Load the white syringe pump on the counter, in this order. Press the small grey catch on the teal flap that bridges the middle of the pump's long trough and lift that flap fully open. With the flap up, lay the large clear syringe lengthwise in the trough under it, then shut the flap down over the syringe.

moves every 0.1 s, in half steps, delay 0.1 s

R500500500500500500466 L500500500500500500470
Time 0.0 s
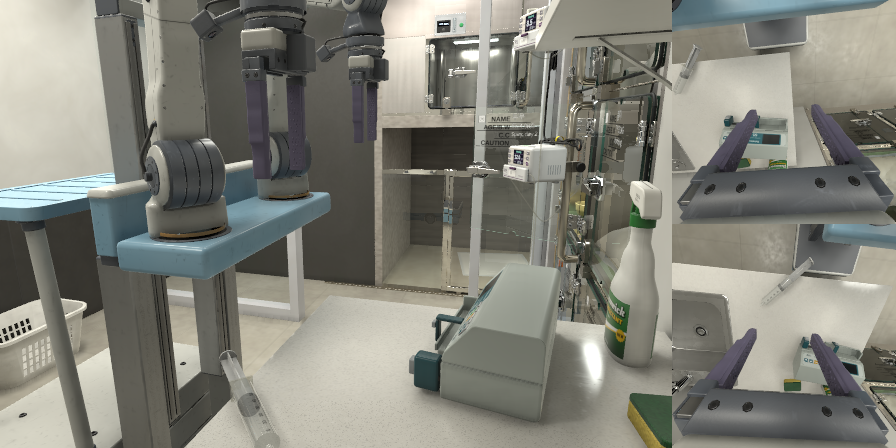C513 R485517385500600500533500594080e439439442 L515513475500600500533500594080e468439531

R493514504501504501500 L505514489
R482538513502512504500 L515534470500502500500
R467570524502522507500 L528562444499504499500
R456596533502530510500 L538584424500506497500
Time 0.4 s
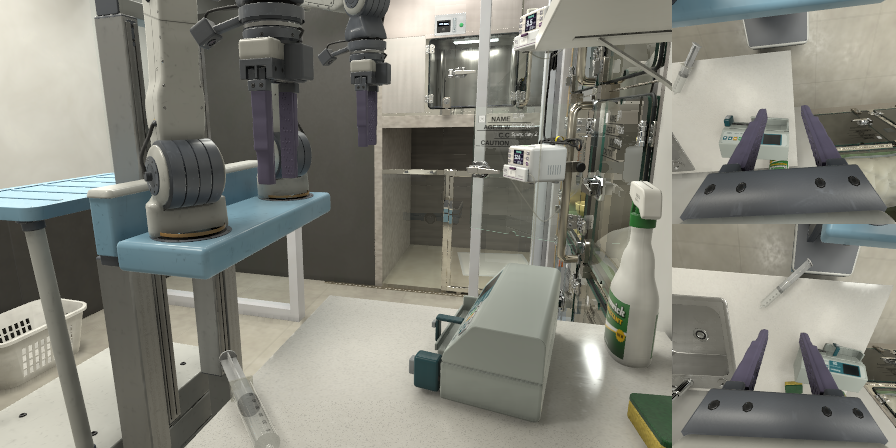C513 R483520387499600501537500593046e439439442 L516516473500600500534500594050e469439530

R448614539503536511500 L546602409498506496500
R443626540505540513500 L550616402498508496500
R445632541506546514500 L552624401497508497500
R446632540509548514500 L552628401497510497500
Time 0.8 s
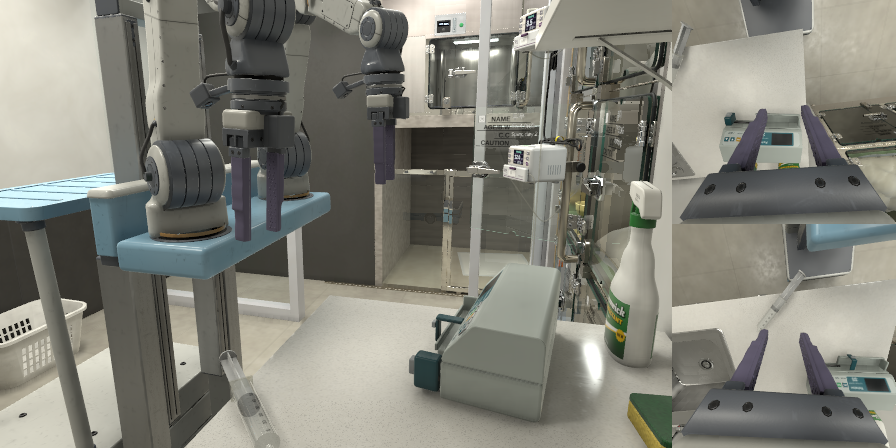C513 R475539393493600504555501584046e439439441 L523532458502600500537500593050e480441515

R450632538510550515500 L549632404498510496500
R455630537512552514500 L548636408497510494500
R463622531512552514500 L542634417497510494500
R471610525513550512500 L537628428497510494500
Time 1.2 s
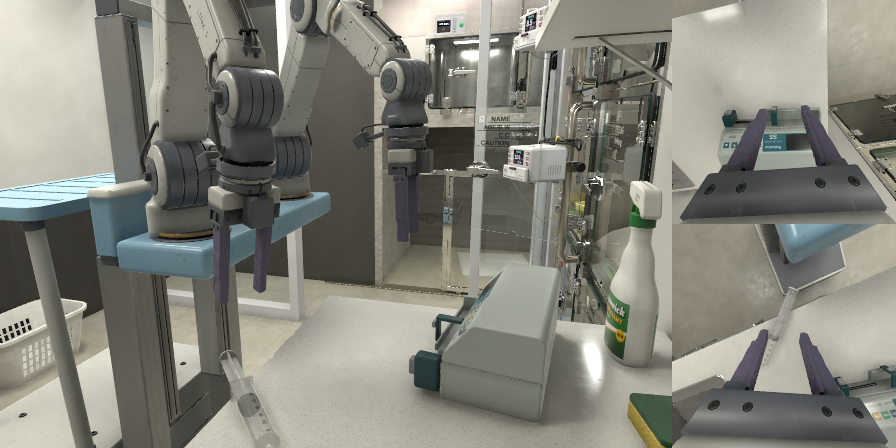C513 R466563400486598514579502562046e450441426 L532557441504600499543499590050e495453492

R481590518510544510500 L528610447496510496500
R486570515509536508500 L520590461496510496500
R492546509506524505500 L513560477
R496524504 L505532489
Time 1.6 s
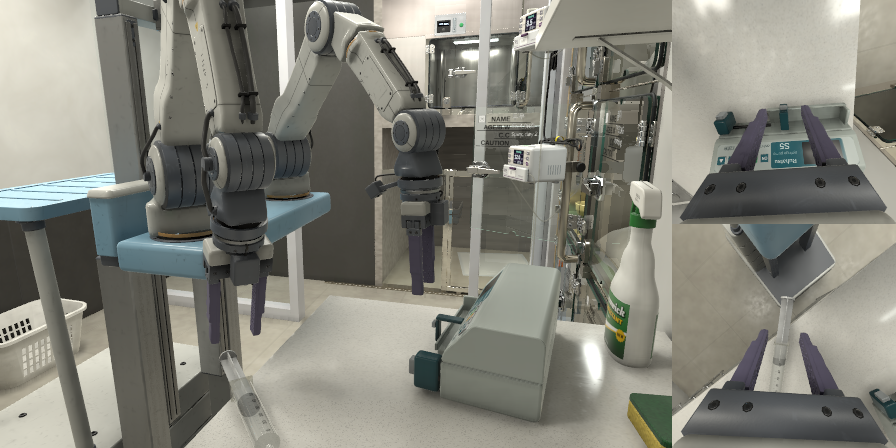C513 R463576402485596522590503544046e457446414 L536572433505600497547500588050e500461483

hold
L500502500
hold
hold
R499514501503500500500 L501508501500500500460
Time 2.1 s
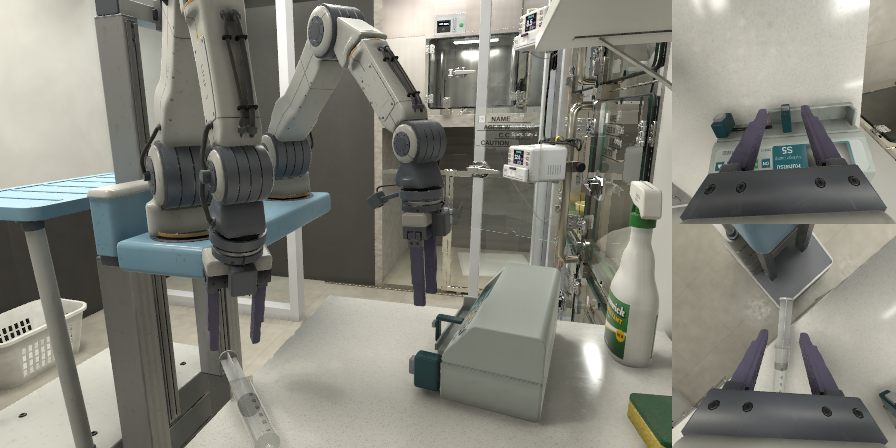C513 R463578402485596524591504541046e458448410 L536575432506600497548500588050e502463481

R497532503507500498500 L503518500501500499460
R497550503511500500500 L507530498501498499460
R497558503511500500500 L510536495
R499556504508500500500 L510534495
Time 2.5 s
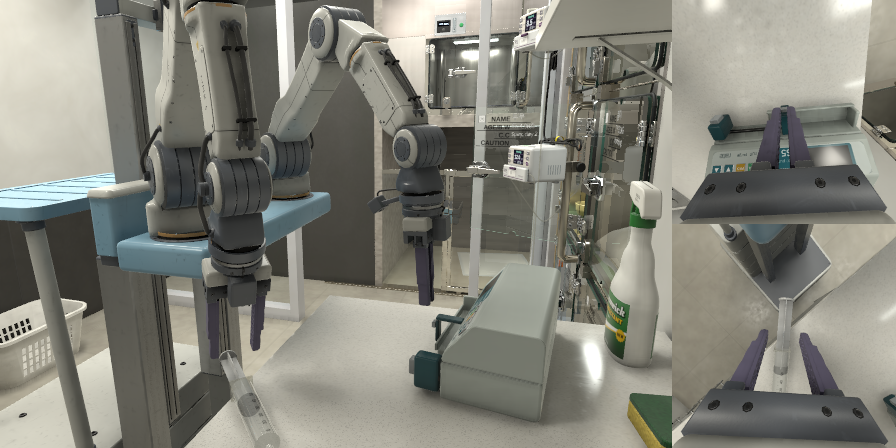C513 R463582403486595527591502541046e460451405 L537577432506600497548499588000e502465480

R499550501506500500500 L508532497
R499540501 L506526497
R499528501 L501524499
R500518500 L501522499
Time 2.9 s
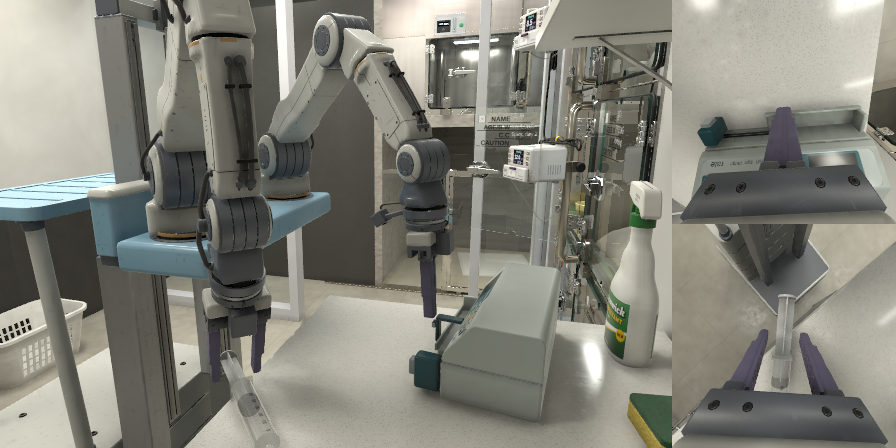C513 R462591403486594531591500541046e465460395 L538583432506600497547499588000e505469477

L500520500
hold
hold
R501500499500500500467
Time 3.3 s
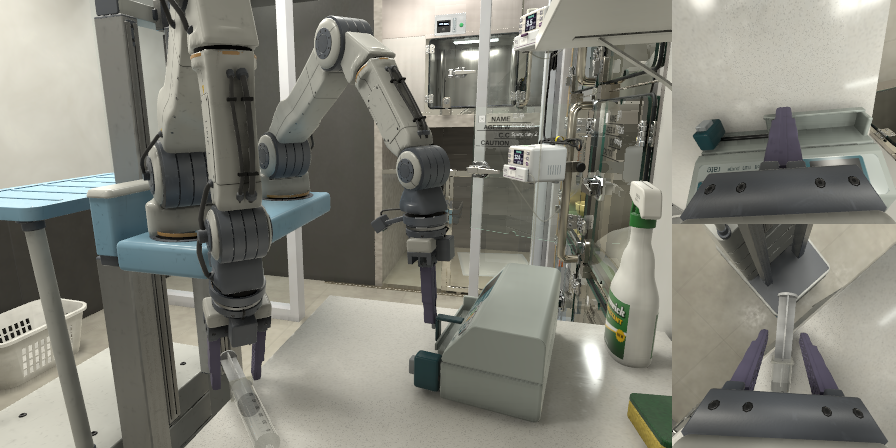C513 R462593403486594531591500541046e466460394 L538585432507600497547499588000e505469476

hold
hold
R500498500500500500497
hold
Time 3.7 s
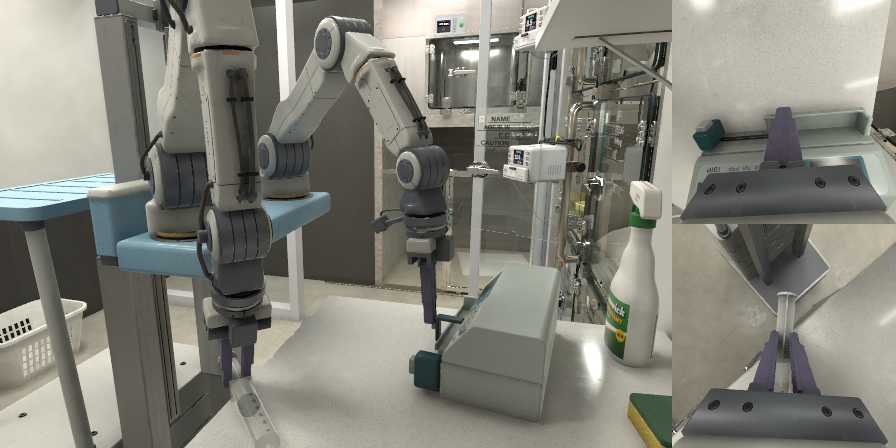C513 R462593403486594531591500541015e466460394 L538585432507600497547499588000e505469476

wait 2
L500512500499502499500
L499512501497502497500
L494510503497500494500
L493510504495500490500
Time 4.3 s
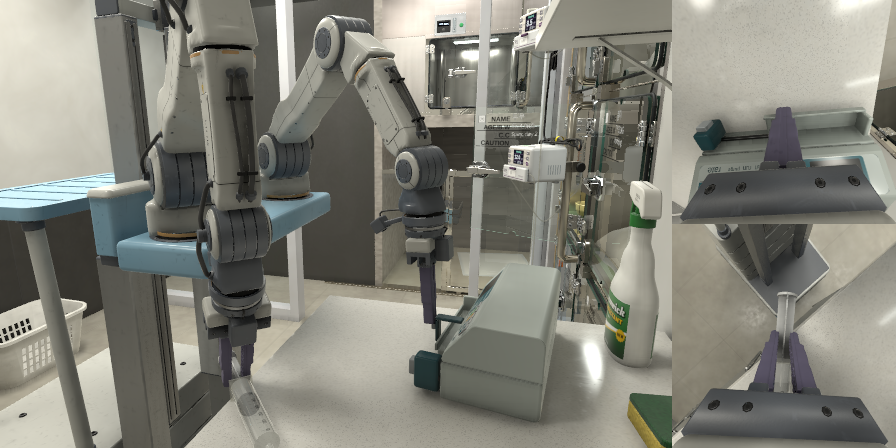C513 R462593403486594531591500541015e466460394 L538585432508600496548500588000e505469477

L489510506495500487500
L488510507493500488500
L486512509493500488500
L485514508494500489500
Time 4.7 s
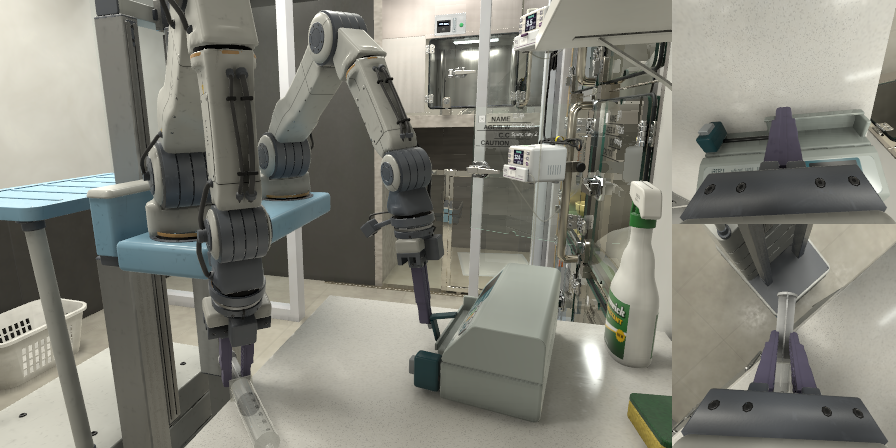C513 R462593403486594531591500541015e466460394 L536585433514599493547500588000e502467477

L485516508
L488514507
L483500509499500499500
L481484512
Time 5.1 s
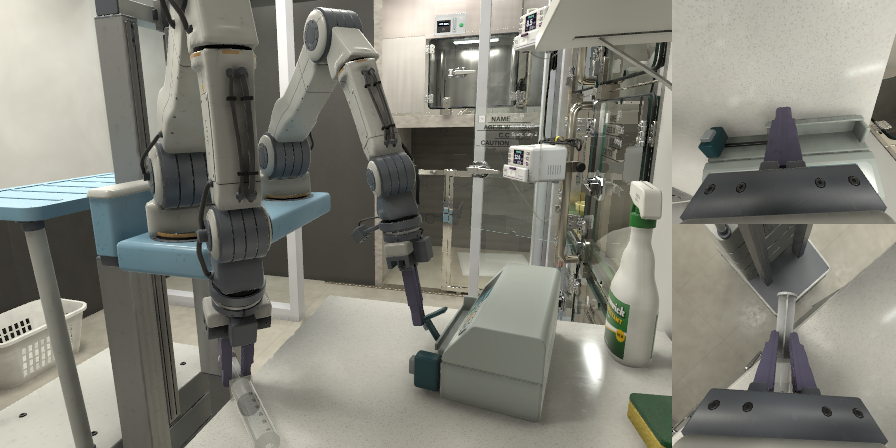C513 R463593403486594531591500541015e466460394 L534587434518598491547500588000e500465477

L483458509502500504500
R500500500 L497440500504500507500
L525438485506500511500
L551444471506500514500
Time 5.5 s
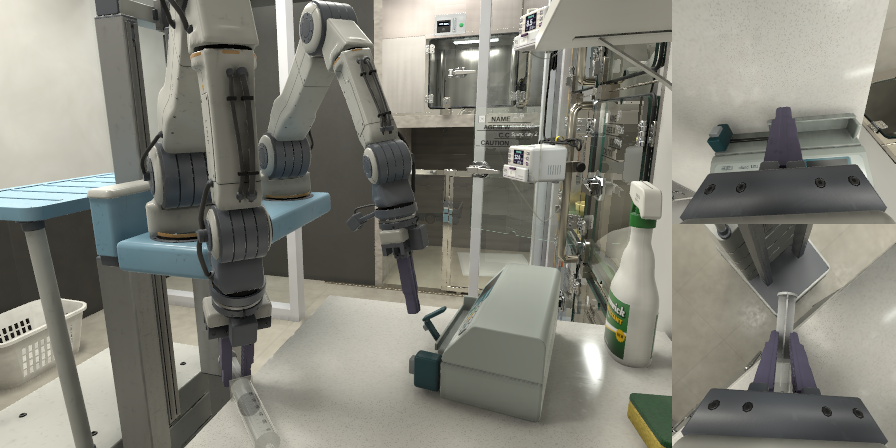C513 R463593403486594531591500541015e466460394 L532580435517598492547500588000e498462480

L575462461508500515500
L583482455506500514500
L574502459505500510500
L554516471504500507500
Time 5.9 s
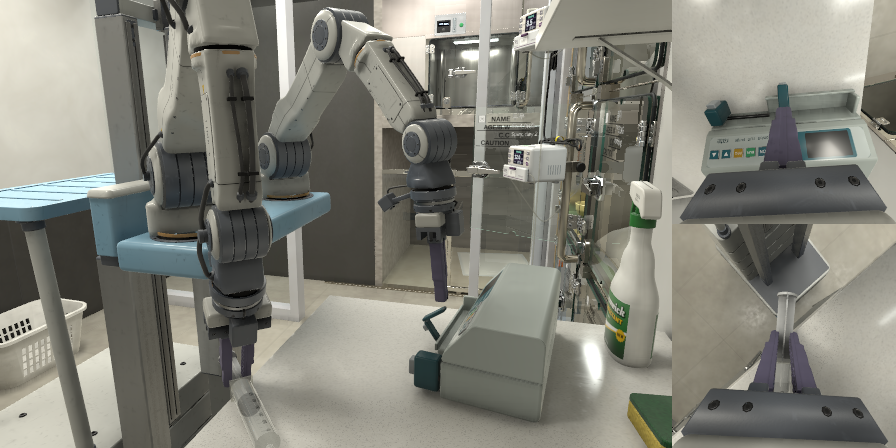C513 R463593403486594531591500541015e466460394 L544574428509600496547500588000e503465480

L528528485
R500496500 L508534497
R501478501 L486530509
R504454504 L471518517
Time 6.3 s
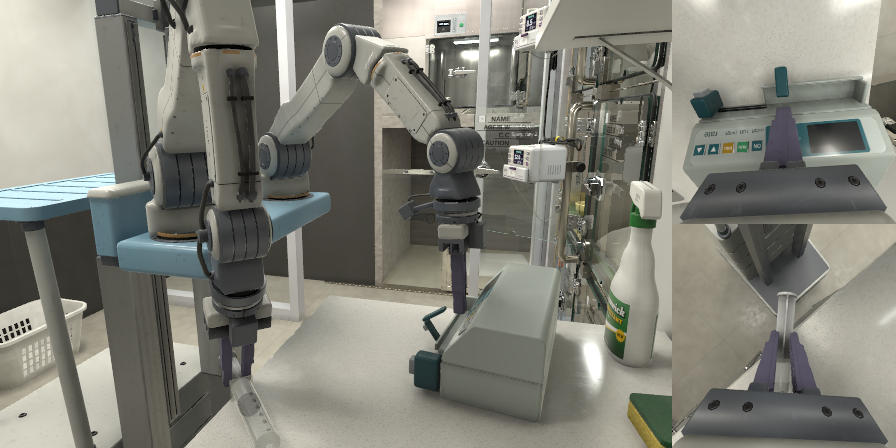C513 R463592403486594531591500541015e466460394 L549579426506600497547499588000e509473476

R513424509 L451510526
R529404519 L440508532
R558402535 L439514533
R581412551501496499500 L449516529
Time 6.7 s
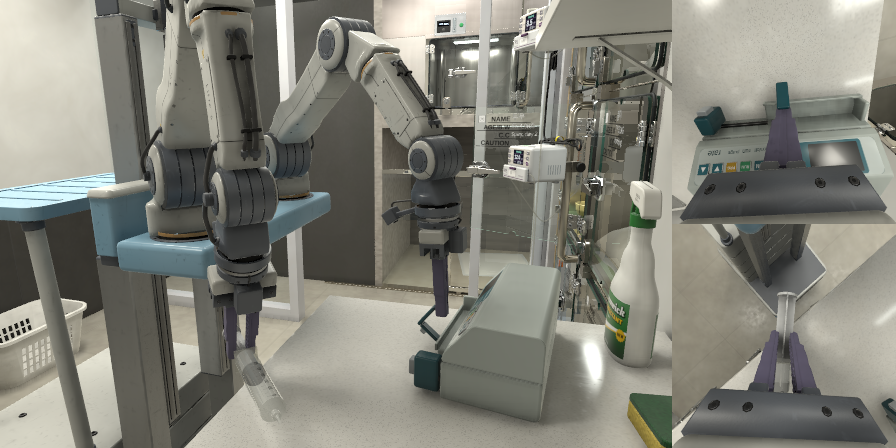C513 R466580405486594531591500541015e462452404 L541581430507600497547499588000e506469477

R582436552501478499500 L467514518
R569458546501456499500 L482504511
R555478535501440501500 L494482503
R549488527500432503500 L500460503
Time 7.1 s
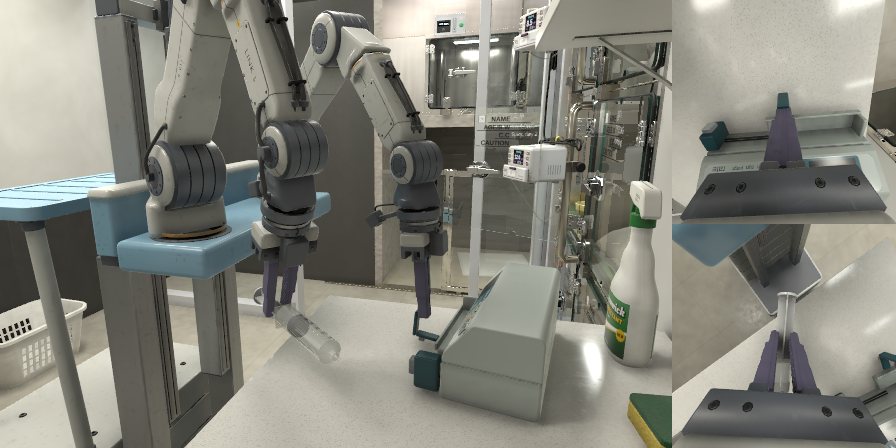C513 R479569413480594527582500558015e464446420 L536583433507600497547499588000e503466478

R545492520497428503500 L502432515
R546494515496428502500 L504416534
R547496511496428502500 L507418575
R548498510496428502500 L508430612
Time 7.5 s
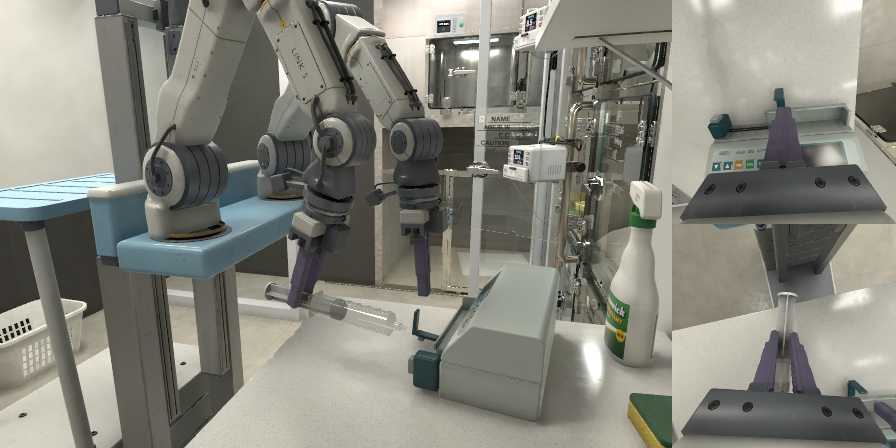C513 R486568416471594517556503583015e469447424 L536572436507600497548500588000e501462482

R553500508494428503500 L512450643
R555502505493430502500 L511466655
R560504504492430500500 L511480655
R561504502493430499500 L511488644
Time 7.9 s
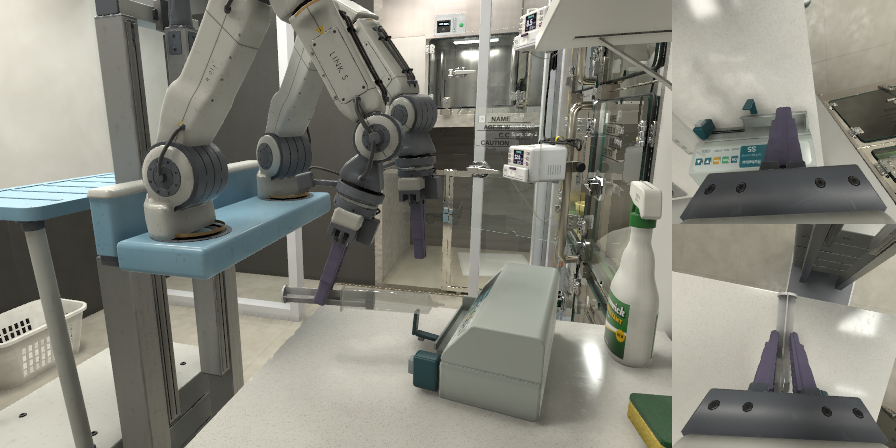C513 R495568417465594500518506598015e475449429 L538564459507600497547500588000e498451498

R567504502493428499500 L508494623
R569504502491430497500 L506496599
R574506500491430497500 L505498562
R575508502491430497500
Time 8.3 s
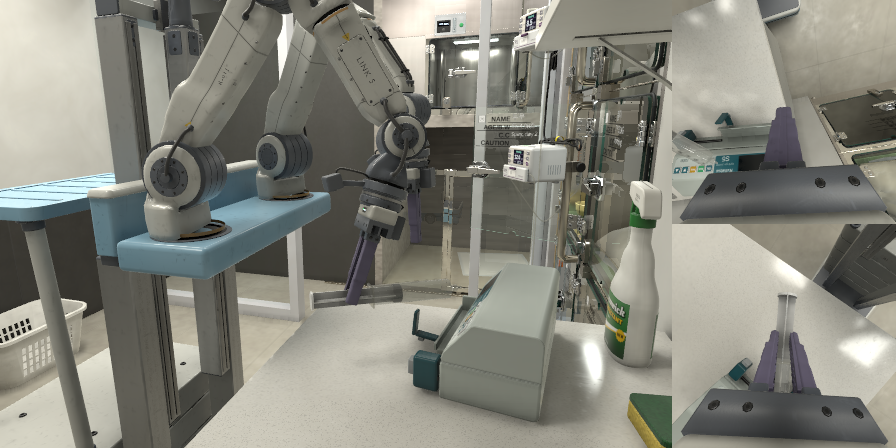C513 R505569417469594483478511597015e481451435 L540563479506600497547500588000e495446510

R579510503493428496500 L502500510
R584512501491428495500
R586514501493430493500
R589516501494432495500
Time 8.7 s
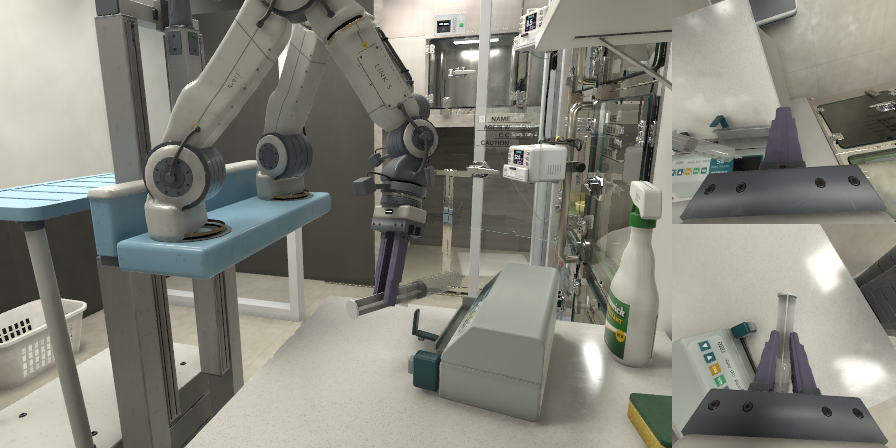C513 R519571417481593468441516579015e485453439 L540563481507600497547499588000e495445512

R585520500496436493500
R579520497497442494500
R565524495497460494500
R554526493498476496500
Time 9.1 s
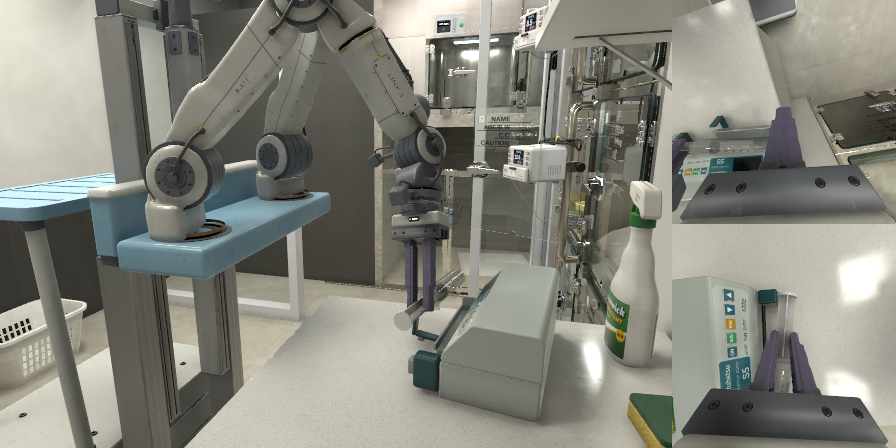C513 R534575417498592461416520551015e491457442 L540563481507600497547499588000e495445512

R534520496
R517510497
R506502500500498500500
hold
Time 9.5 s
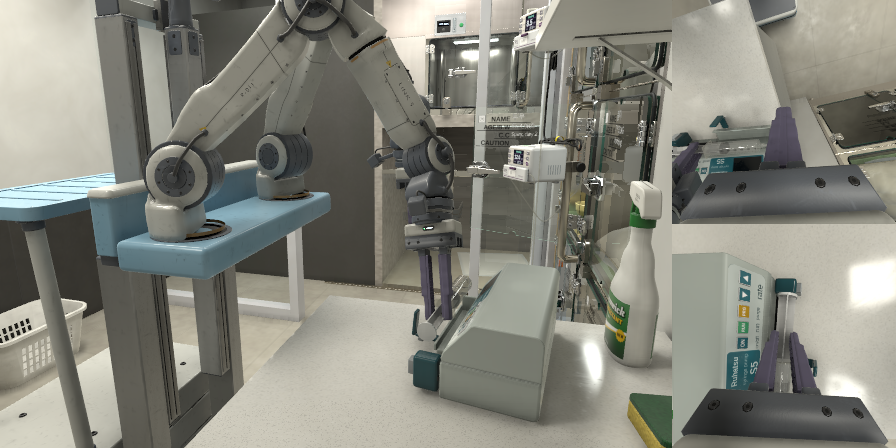C513 R538577416501592461414521547015e493460442 L540563481507600497547499588000e495445512

R500500500
hold
R501506499
R504518496
R507530493500498500500
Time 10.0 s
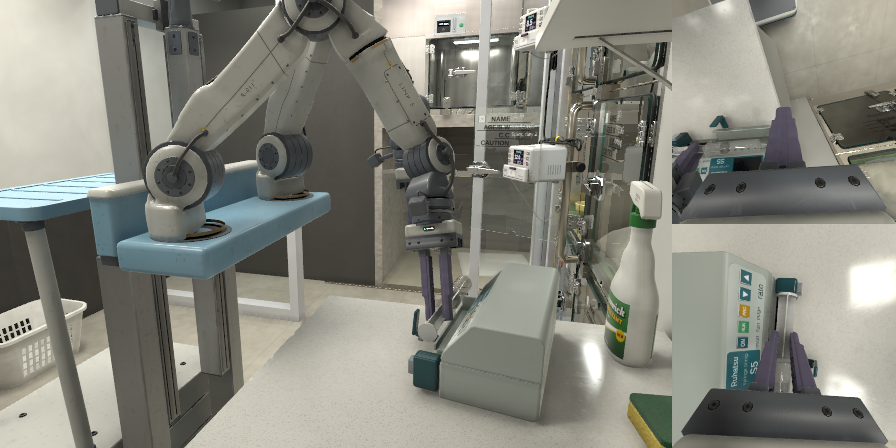C513 R538578416501592461414521547015e494460442 L540563481507600497547499588000e495445512

R510538493
R508540494
R506536497
R501532499
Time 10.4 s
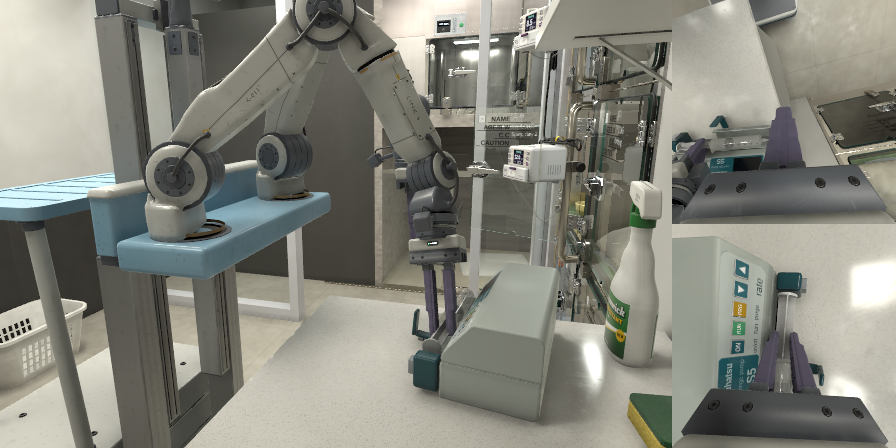C513 R540584415501592461414520546015e497464441 L540563481507600497547499588000e495445512

R500526500
R499520501
hold
hold
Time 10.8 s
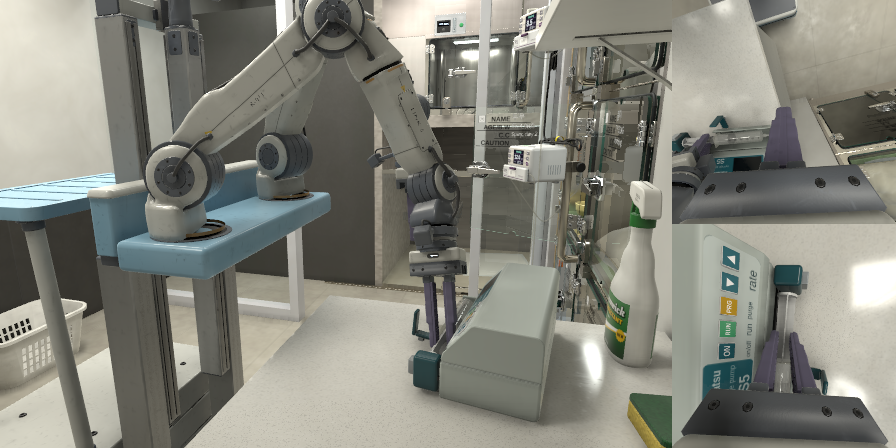C513 R540588415501592461414521546015e500467441 L540563481507600497547499588000e495445512

hold
R499502499500500500507
hold
R503498500
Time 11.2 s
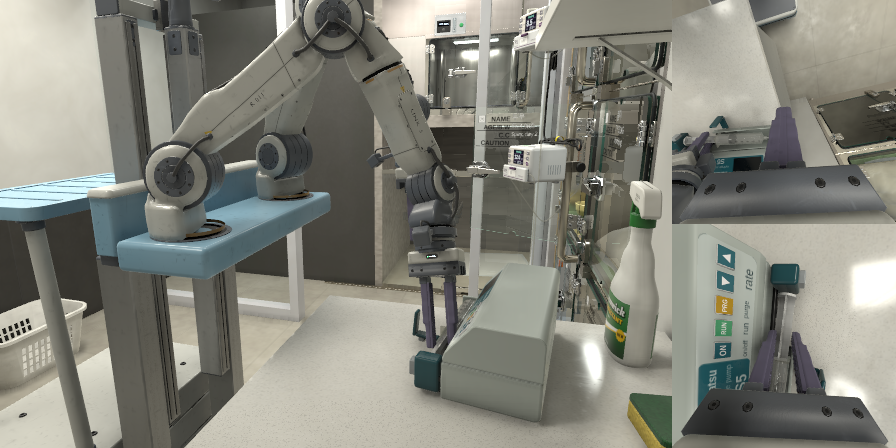C513 R539588415501592461414521546022e500467441 L540563481507600497547499588000e495445512

R502490504
R500478508
R501460517
R495450523
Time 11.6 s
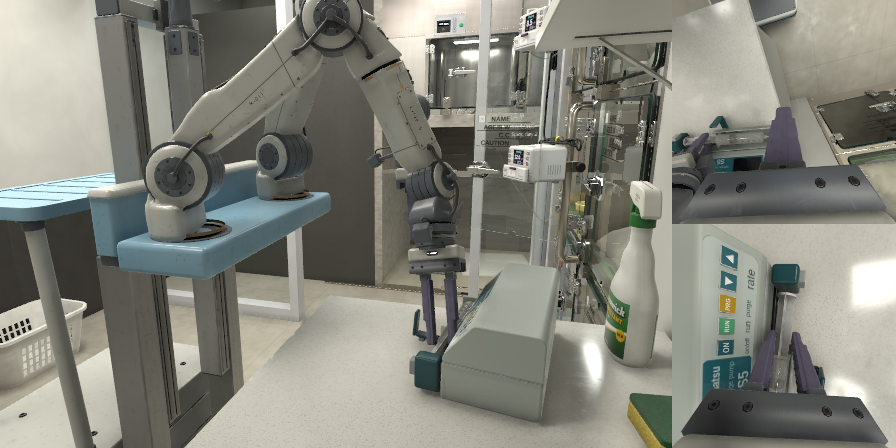C513 R539586416501592461414521546022e500466441 L540563481506600497547499588000e495445512

R480450530510500501500
R462458541521498501478
R447470557533498500500
R443486570540496501500
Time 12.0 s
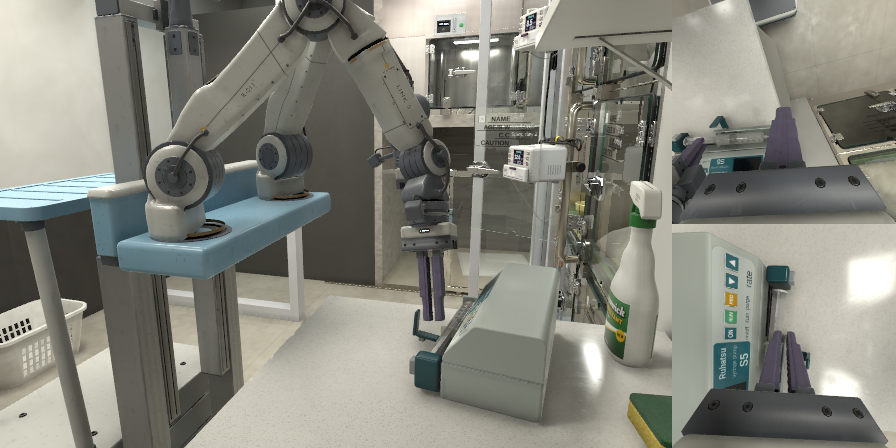C513 R535578423501595469413516547000e491458442 L540563481506600497547499588000e495445512

R450508577541496503500
R463526572541496503500
R481540556535498503500
R491544538528498502500
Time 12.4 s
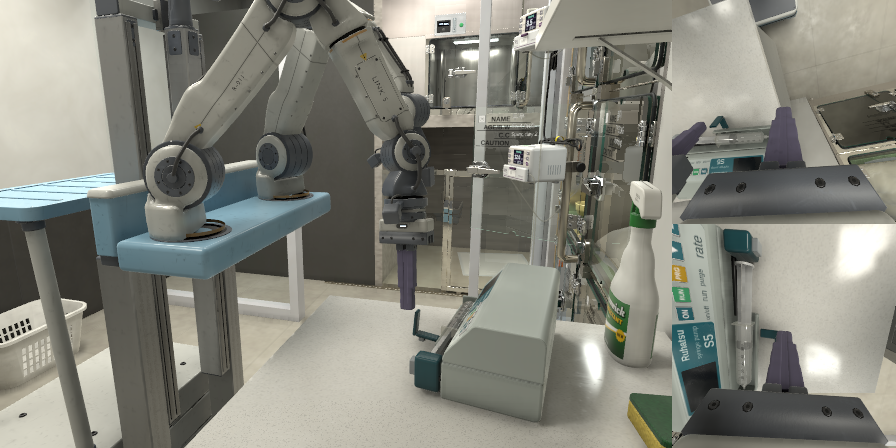C513 R528581434501600491412505548000e488455441 L540563481506600497547499588000e495445512

R498534520518498501500
hold
R500506503
hold
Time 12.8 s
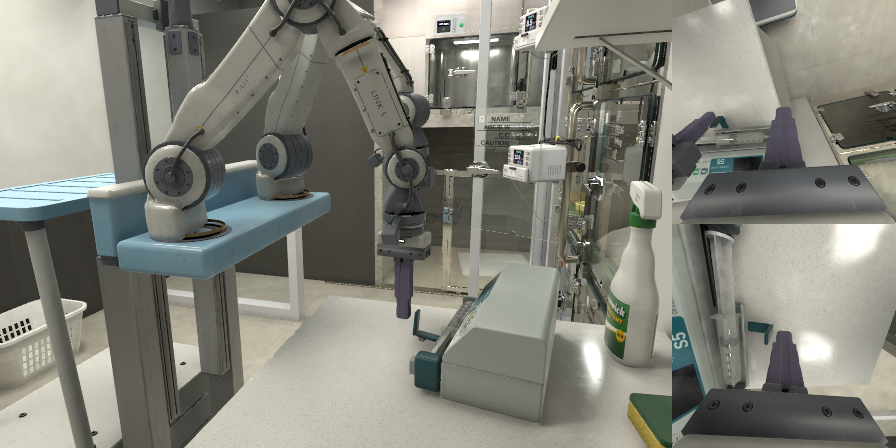C513 R527585437500600499412501547000e491457439 L540563481507600497547499588000e495445512

hold
hold
R512494493501500501500
R526488486
R539476479
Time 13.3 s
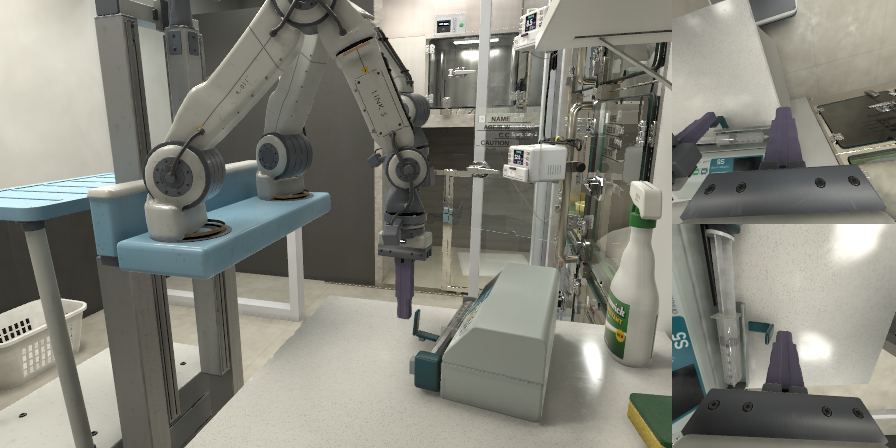C513 R528585437500600500412500547000e491458439 L540563481507600497547499588000e495445512

R546466474
R556468470
R560480468 L500500500
R556496470
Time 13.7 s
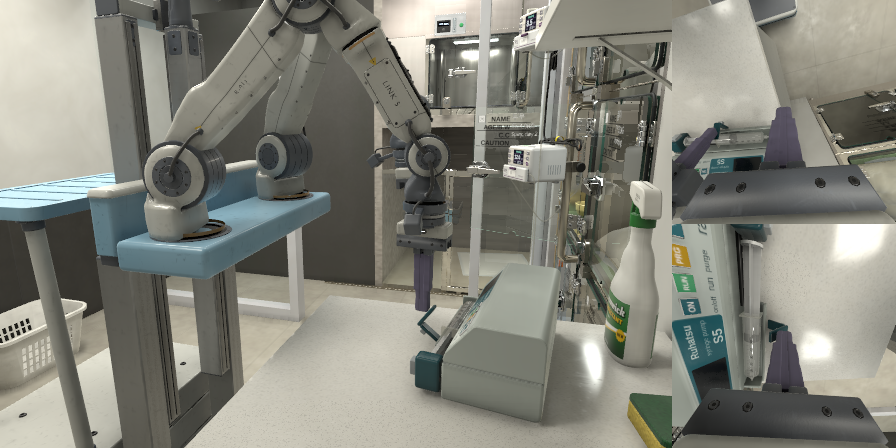C513 R537579432499600500412499547000e492458437 L540563481507600497547499588000e495445512

R553506473
R543514477
R532518483
R518516489
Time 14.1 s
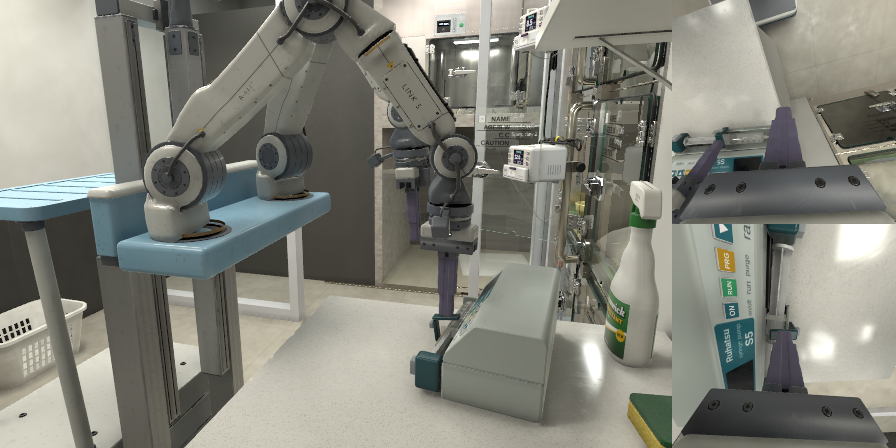C513 R544581428499600500412499547000e495462435 L540563481507600497547499588000e495445512

hold
hold
hold
hold
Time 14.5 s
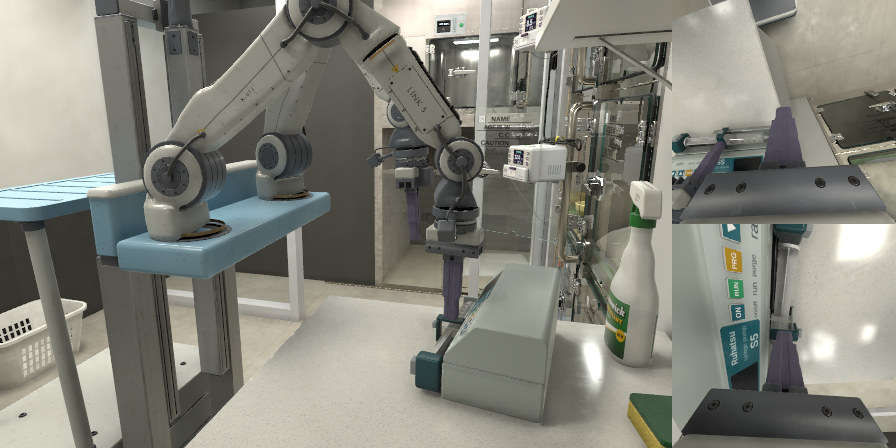C513 R545581427499600500412499547000e497463434 L540563481507600497547499588000e495445512

hold
R501482499 L501500499500500500540
R496458499499502499540 L501500499500500500540
R477428501499502499540 L500500500500500500540
R456410503500500500540 L499498501500500500540
R434408504500500500540 L500500500500500500530
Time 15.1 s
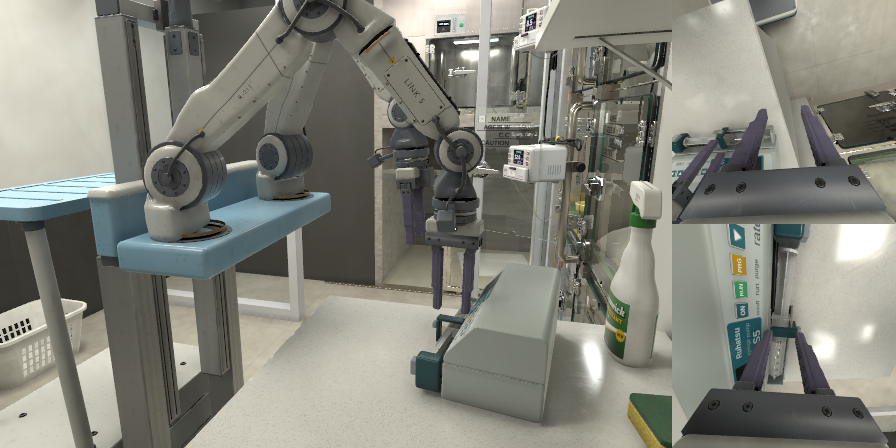C513 R545576427500600500412500548040e493460434 L540563481507600497547499588049e495445512

R418416506
R408430507
R407442506
R415458506
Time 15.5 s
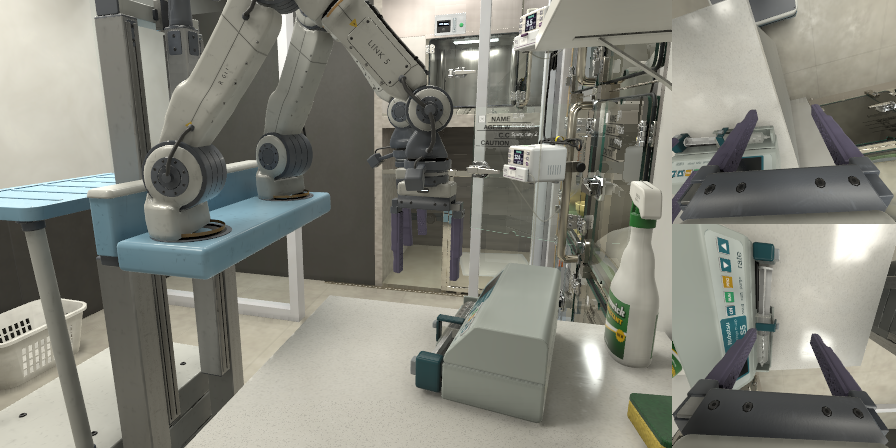C513 R533562428500600500412500548080e478449436 L540563481506600497547499588079e495445512

R431470504
R456482503
hold
hold
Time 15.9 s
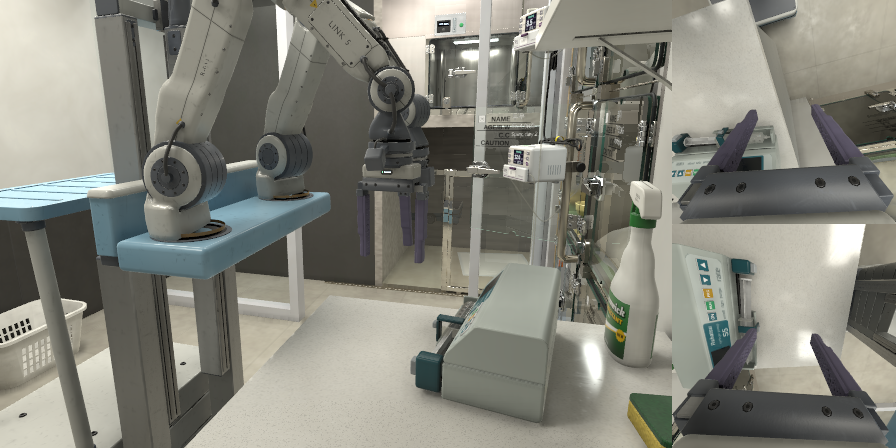C513 R520556429500600500412500548080e465444438 L540563481506600497547499588079e495445511

hold
R500500500
hold
hold
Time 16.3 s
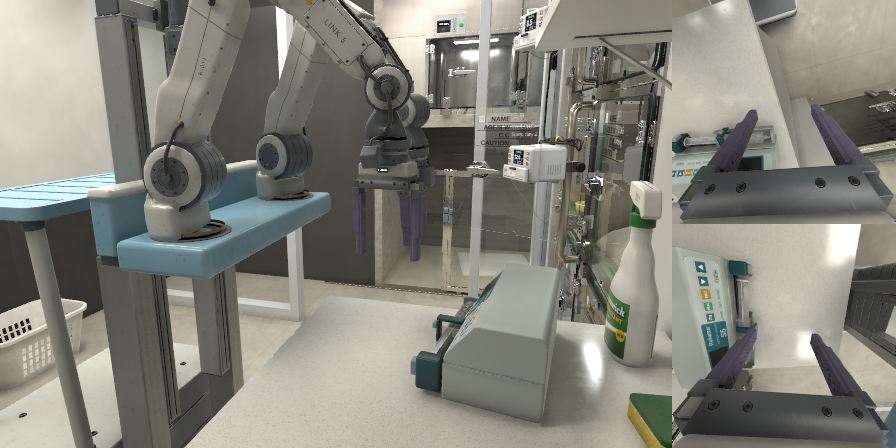C513 R520555429500600500412500548080e465444438 L540563481506600497547499588079e495445511

hold
hold
hold
hold
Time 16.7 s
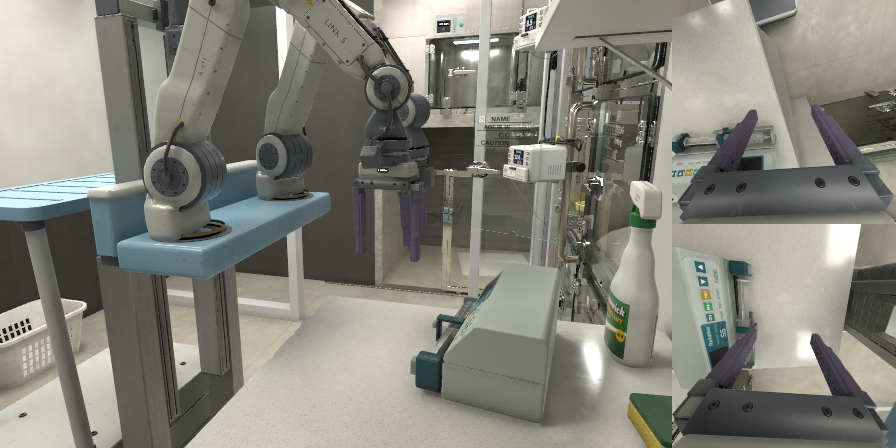C513 R520555429500600500412500548080e465444438 L540563481507600497547499588079e495445512

done
